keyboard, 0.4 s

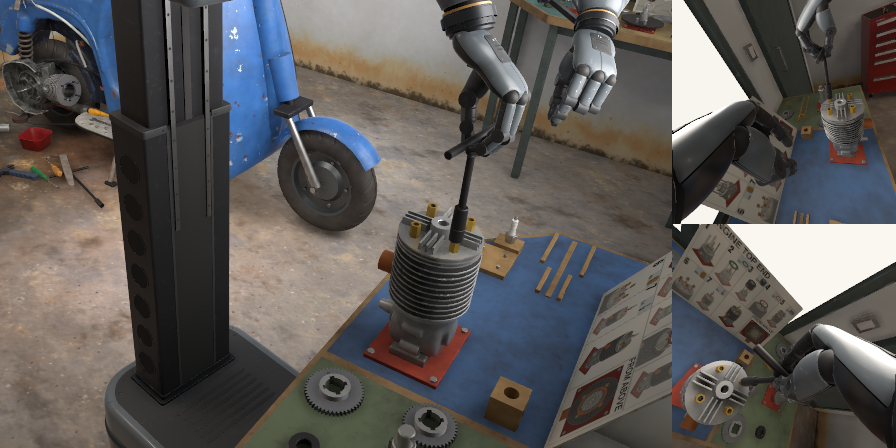R 210 373 777, -20 97 -9, 80 11 -59, 0, tips 17 38 123, 24 51 124, 6 54 124, -13 56 120. L 384 411 979, -27 95 -14, -4 13 99, 8, tips 17 -30 123, 25 -63 125, 6 -44 75, -13 -40 66. Base. Camera 755, 5 55 83, 100 -9 0

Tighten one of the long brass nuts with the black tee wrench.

R> d2 f5 s7 i3 j1
